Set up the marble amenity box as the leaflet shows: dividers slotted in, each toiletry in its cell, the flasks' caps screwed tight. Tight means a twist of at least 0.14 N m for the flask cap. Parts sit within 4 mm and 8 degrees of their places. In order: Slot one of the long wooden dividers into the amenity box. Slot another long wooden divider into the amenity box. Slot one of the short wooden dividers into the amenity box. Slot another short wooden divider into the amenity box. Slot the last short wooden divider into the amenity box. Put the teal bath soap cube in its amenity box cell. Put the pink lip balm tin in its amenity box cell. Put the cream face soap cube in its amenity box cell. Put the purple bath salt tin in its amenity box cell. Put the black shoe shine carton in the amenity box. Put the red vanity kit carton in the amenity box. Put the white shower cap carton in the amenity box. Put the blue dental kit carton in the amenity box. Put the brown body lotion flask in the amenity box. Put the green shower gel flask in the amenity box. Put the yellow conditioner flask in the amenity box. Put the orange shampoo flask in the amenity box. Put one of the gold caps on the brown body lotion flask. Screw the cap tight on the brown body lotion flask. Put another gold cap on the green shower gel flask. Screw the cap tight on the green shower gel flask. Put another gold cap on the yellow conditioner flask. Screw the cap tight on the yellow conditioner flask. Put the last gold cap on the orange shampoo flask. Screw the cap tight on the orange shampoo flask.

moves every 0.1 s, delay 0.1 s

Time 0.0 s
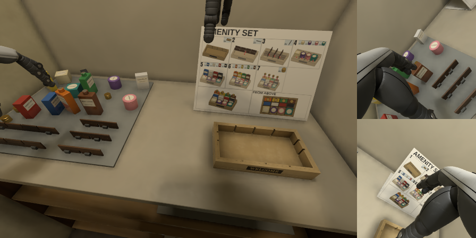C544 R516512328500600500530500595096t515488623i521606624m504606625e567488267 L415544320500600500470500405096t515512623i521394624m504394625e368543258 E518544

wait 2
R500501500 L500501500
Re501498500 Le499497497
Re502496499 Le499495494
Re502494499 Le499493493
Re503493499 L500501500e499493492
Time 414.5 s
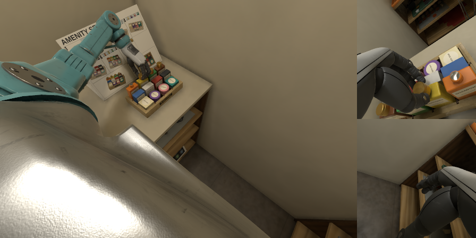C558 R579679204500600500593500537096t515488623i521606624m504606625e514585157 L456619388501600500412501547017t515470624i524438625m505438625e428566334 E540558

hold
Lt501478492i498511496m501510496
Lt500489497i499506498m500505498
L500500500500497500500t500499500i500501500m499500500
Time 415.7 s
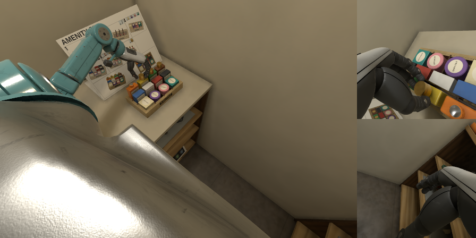C558 R579679204500600500593500537096t515488623i521606624m504606625e514585158 L456619388499600499416499446027t515475624i525432625m505433625e412581310 E540558

L501499500500448500500m501499500
L501499500500448500500e524526483
L501500500500448500500t501500500
L502501500500448500500
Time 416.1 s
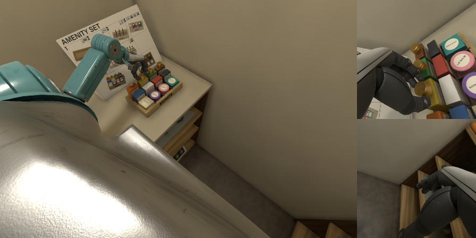C558 R579679204500600500593500537096t515488623i521606624m504606625e514585158 L456619388500600499474499403028t515475624i524432625m506432625e421591302 E540558

L502500500500449501500
L501500500500449501500
L501500500499448501500
L502501500499448501500
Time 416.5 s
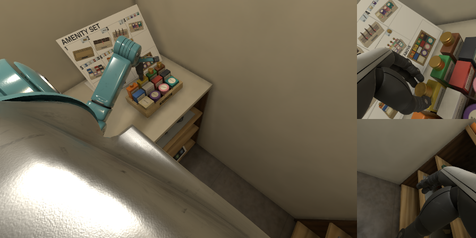C558 R579679204500600500593500537096t515488623i521606624m504606625e514585157 L456619388501600500546500411028t515475624i524432625m506432625e440597305 E540558

L503500500499460501500
L503500499499479501500
hold
hold
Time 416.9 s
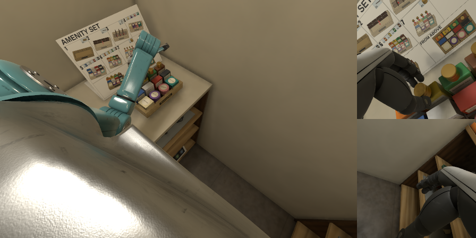C558 R579679204500600500593500537096t515488623i521606624m504606625e514585157 L457619388501600500581500442028t515475624i524432625m506432625e450596310 E540558

hold
L500500501500503500500t500497500i500503500m500503500
L500501500500506500500t500495500i500505500m500505500
L500501499500511500500i500505500m500505500
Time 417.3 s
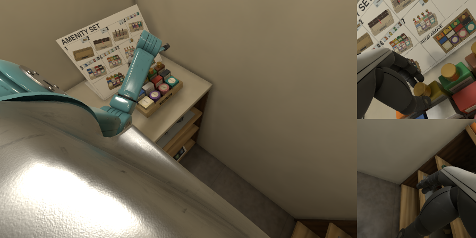C558 R579679204500600500593500537096t515488623i521606624m504606625e514585157 L457619388500600500580500440025t516474624i524433625m506433625e449597309 E540558

L501501499500518500500t500499500i500505500m500504500
L500501500499533500500t500492498i499504499m500503499
L499501500499547500500t501482494i499507497m500507496e453497485
L499500500500554499500t502474491i498510496m500510495
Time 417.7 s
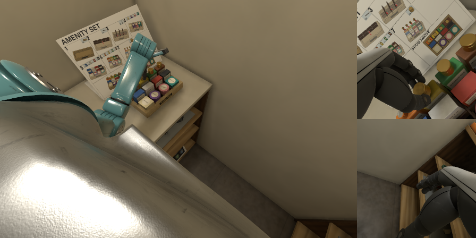C558 R579679204500600500593500537096t515488623i521606624m504606625e514585157 L457619388500600499553499415019t516471624i524437625m506437625e437597305 E540558

L499500500500557499500t501476491
L500500500500557499500i498512496m499511495
L500500500500557499500
L499500500500557498500
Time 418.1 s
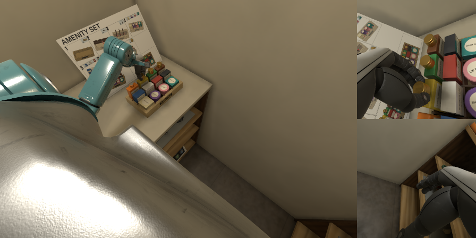C558 R579679204500600500593500537096t515488623i521606624m504606625e514585157 L457620388499600499476499403017t517469624i524437625m506437624e417589303 E540558

L499500500500556498500e476470521
L499500501500556499500
L500500501500557499500e504476536
L500500502500557499500
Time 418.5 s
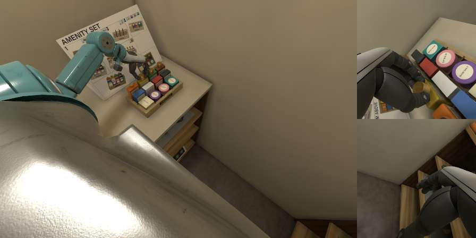C558 R579679204500600500593500537096t515488623i521606624m504606625e514585158 L456620388499600500413499451017t517469624i524437625m505437624e412577314 E540558

L500500501500557499500
L500500501500556500500
L500500501500553500500t499478492m501511496
L500499501499534500500
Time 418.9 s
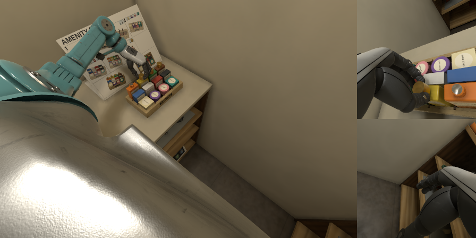C558 R579679204500600500593500537096t515488623i521606624m504606625e514585158 L456620388500600500404500529017t517469624i524437625m505437624e424567332 E540558

L501499500499514500500
hold
hold
hold
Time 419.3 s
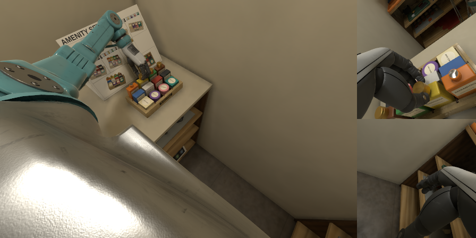C558 R579679204500600500593500537096t515488623i521606624m504606625e514585158 L456620388501600499412501548017t516469624i524437625m507437625e428566335 E540558

L500500500500498501500t500488497i499506499m499506498
L500500500500492500500t500499500i500500501m500501500
L500500500500476500500t500501500i500499500m500499500
L500500500500459500500t500501500i500498500m501498500
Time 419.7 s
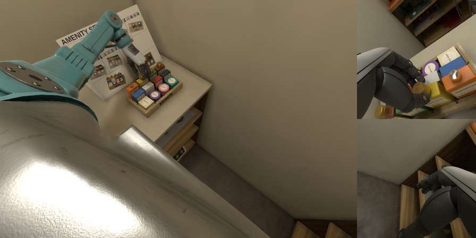C558 R579679204500600500593500537096t515488623i521606624m504606625e514585157 L456620388500600499409501540020t516470624i524436626m506436625e424568332 E540558

L499500500500450501500t500501499i500498499m500498499e463520460
L500500499500449500500t500502499i500497499m500498499
L501500499500449500500m500498500
L500500500500448500500e485519463
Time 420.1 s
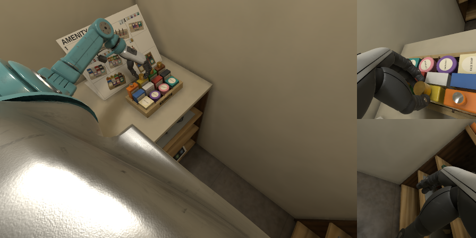C558 R579679204500600500593500537096t515488623i521606624m504606625e514585157 L456620388499600499404499472025t515473623i524433625m507433625e411575316 E540558

L500500500500448499500
L500500500501448499500t500501501i500500501m500499500e505523473
L501500499500449500500
L501500500500448500500t500501501
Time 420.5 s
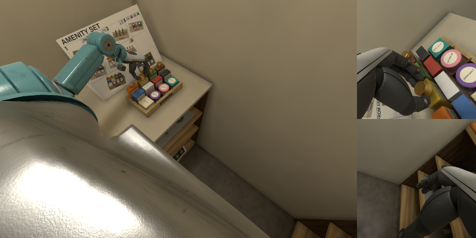C558 R579679204500600500593500537096t515488623i521606624m504606625e514585158 L456619388500600499448500415027t515474624i524432625m507432625e412584305 E540558

L501500500500448501500e536527495
L501500500500448501500i500499500
L502500500500448501500
L502501500499448501500
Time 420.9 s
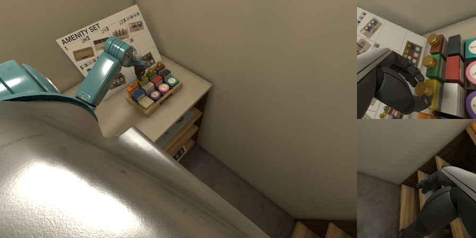C558 R579679204500600500593500537096t515488623i521606624m504606625e514585158 L456619388501600500520500402028t515475624i524432626m507431625e428594304 E540558

L502501499499448501500
L502500499499452501500
L502500499499469501500
hold
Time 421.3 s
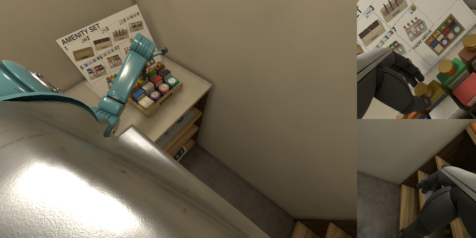C558 R579679204500600500593500537096t515488623i521606624m504606625e514585157 L456619388501600500578500437029t515475624i524431626m507431625e446596310 E540558

hold
hold
L501500500500502500500t500495500i500506500m500505500
L501500500500505500500
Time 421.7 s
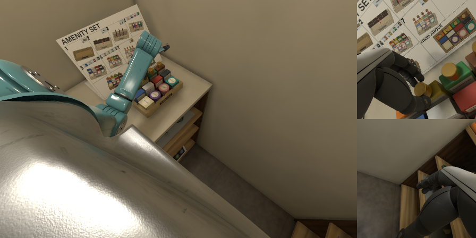C558 R579679204500600500593500537096t515488623i521606624m504606625e514585157 L457619388500600500581500441028t515475624i524431626m507432625e446596311 E540558

L501500500500511500500t500495500i500506500m500505500
L501500499500518500500t500496499i499503499m500501499
L500501499500533500500t501486496i498507498m499505498e466499488
L499501500500547500500t502478492i498511496m499509496
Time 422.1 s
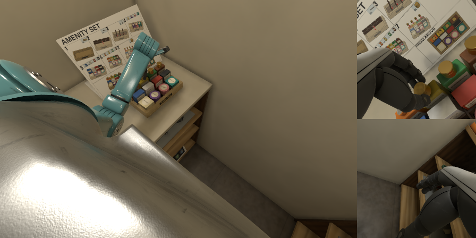C558 R579679204500600500593500537096t515488623i521606624m504606625e514585157 L457619388500600500567500426020t516471624i524436626m507436625e439596307 E540558

L499501500499555499500t502476491i498513496m499511496
L500500499499556499500t501476491i498514495m500512495
L500500500500557499500
L500500500500557499500m500511496
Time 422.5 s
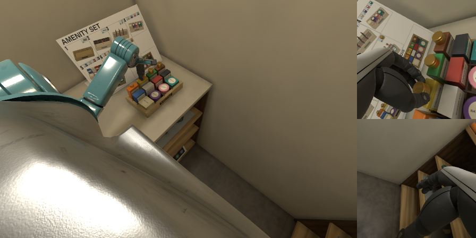C558 R579679204500600500593500537096t515488623i521606624m504606625e514585157 L457620388499600499496499400017t516469624i524437625m506437624e418589303 E540558

L499500500500556498500i498513496
L499500500499556498500
L499500501499556499500e493473528
L500500501500557499500
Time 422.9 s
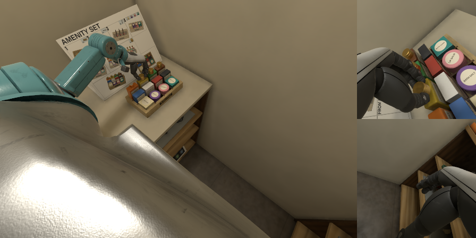C558 R579679204500600500593500537096t515488623i521606624m504606625e514585157 L456620388499600499425499434017t516469624i524437625m506437625e408576311 E540558

L500500501500557499500
L500500501500557499500
L500501501500556499500t501478492i498512496
L500500501500552500500
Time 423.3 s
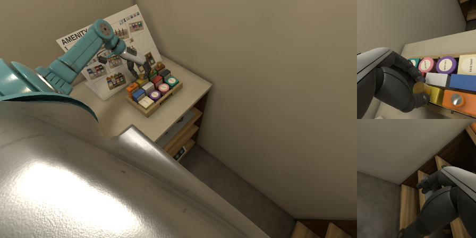C558 R579679204500600500593500537096t515488623i521606624m504606625e514585158 L456620388500600500400500509017t516469624i524437625m506437625e419568328 E540558

L501500501500534500500
L501500500500514500500
L500500499500503501500
Lt500479492m500510496
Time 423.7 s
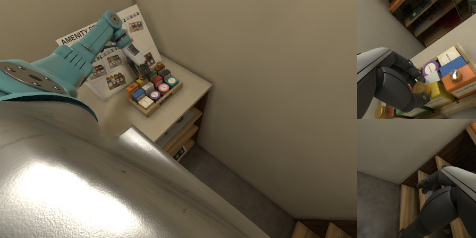C558 R579679204500600500593500537096t515488623i521606624m504606625e514585157 L456620388501600500412501548017t516469624i524437625m506437625e427565335 E540558

Lt500479493
Li498511496
L500500500500499500500t500489497i499506498m499505498
L500500500500497500500t500499500i500499500m499500500
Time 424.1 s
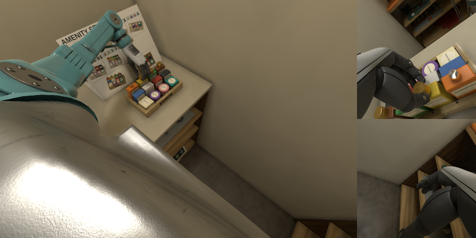C558 R579679204500600500593500537096t515488623i521606624m504606625e514585157 L456620388500600500412500548017t516469624i524437625m507437625e427565335 E540558

L500500500500485500500t500501500m500499500
L500500500500467500500t500501500i500498500m500498500
L499500500500454500500t500501500i500498500m500498500
L499500500500449500500t501502500i500497500m500498500e464516460
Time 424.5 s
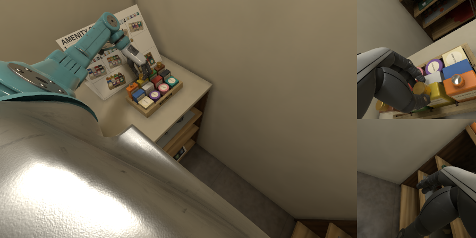C558 R579679204500600500593500537096t515488623i521606624m504606625e514585157 L456620388499600500402499518022t515472624i525435626m506434625e416569326 E540558

L500500500500448500500t501503500i500497500m500498500
L501500500500448500500
L501499500500448499500t500501500i499499500e486515467
L501499500501448499500t499501500m500499500
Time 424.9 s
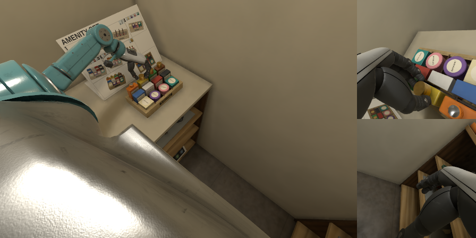C558 R579679204500600500593500537096t515488623i521606624m504606625e514585157 L457620388499600499415499447027t516474624i525432626m506432625e407575311 E540558

L500500500501448500500e508524478
L501500500500448500500
L501500500500448500500
L501500500500448500500
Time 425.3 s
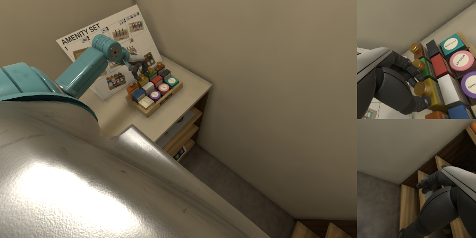C558 R579679204500600500593500537096t515488623i521606624m504606625e514585158 L457620388500600499474499403028t515475624i524432626m506431625e413585305 E540558

L500501500500448501500
L501501500499448501500
L501501500499448501500
L502500500499448501500
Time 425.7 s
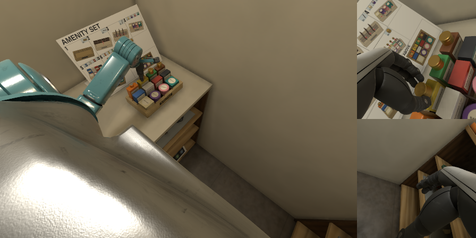C558 R579679204500600500593500537096t515488623i521606624m504606625e514585158 L456620388501600500546499411029t515475624i524432626m506431625e432593308 E540558

L502500499499459501500
L502500499499479501500
hold
hold
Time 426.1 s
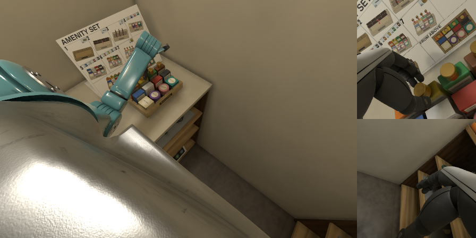C558 R579679204500600500593500537096t515488623i521606624m504606625e514585157 L457619388501600500581500442029t515475624i524432626m506431625e442594312 E540558

hold
L501500500500503500500t500497500i500503500m500503500
L501500500500506500500t500494500i500505500m500505500
L500501499500510500500i500506500m500505500
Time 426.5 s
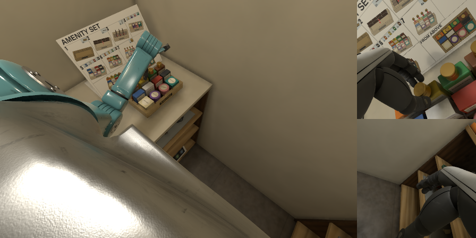C558 R579679204500600500593500537096t515488623i521606624m504606625e514585157 L457619388500600500580500439026t515474624i524433626m506433625e442594312 E540558

L500501499500517500500t500495500m500505500
L500501499500533500500t500492497i499504498m500503498
L500501499499548500500t501482494i499508497m500507496
L499501499499555500500t502476491i498511496m500510495e445485485
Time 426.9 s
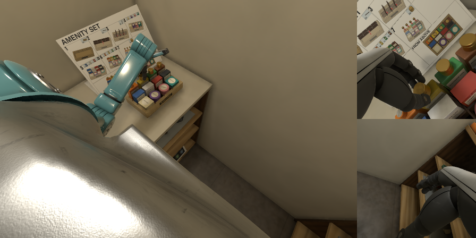C558 R579679204500600500593500537096t515488623i521606624m504606625e514585157 L457620388500600500554500416019t516470624i524436625m506436625e430593307 E540558

L499500500500557499500
L500500500500557499500t501477491i498512496m499512495
L500500500500557498500
L499500500500557498500
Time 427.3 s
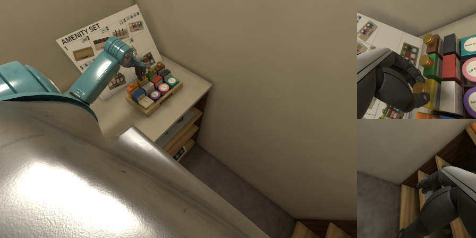C558 R579679204500600500593500537096t515488623i521606624m504606625e514585157 L457620388499600499476499403017t517468624i524437625m506436624e410582305 E540558

L499500501500556499500e482468520
L499500501500556499500
L500500501499556499500
L500500502499557499500
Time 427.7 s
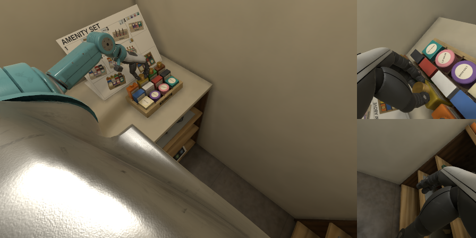C558 R579679204500600500593500537096t515488623i521606624m504606625e514585158 L457620388499600499413499451017t517468623i524437625m506436624e407571316 E540558

L500500502500557499500
L500501501500556499500t499478492m500512496
L500501500500552500500
L501500500500535500500
